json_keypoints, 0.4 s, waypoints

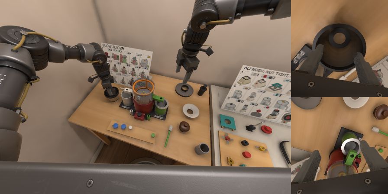R 550 -180 292, 0 0 -100, -97 -26 0, 76. L 605 258 100, 0 0 -100, 98 22 0, 60. Base. Head 1 53. Camera 124 1 669, 60 1 -80, 2 -100 0
{"right": {"points": [550.4, -179.8, 412.2, 596.7, -167.5, 292.1, 503.8, -192.4, 292.2]}, "left": {"points": [605.8, 257.7, 219.8, 644.2, 266.3, 99.6, 566.5, 248.9, 99.9]}, "base": [0.0, 0.0, 0.000], "head": [0.018, 0.930]}

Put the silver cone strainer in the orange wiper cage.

{"right": {"points": [550.6, -179.7, 412.1, 597.0, -167.4, 292.0, 504.0, -192.3, 292.2]}, "left": {"points": [604.7, 256.6, 203.6, 653.2, 267.4, 83.7, 557.1, 245.8, 83.4]}}
